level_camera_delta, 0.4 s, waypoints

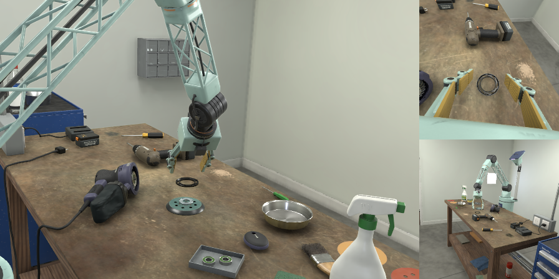R -50 513 1412, -18 76 62, 96 0 27, 100. Base. Camera 579, 1 28 96, 100 -5 0

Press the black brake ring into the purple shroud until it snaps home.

R501503500501501500500
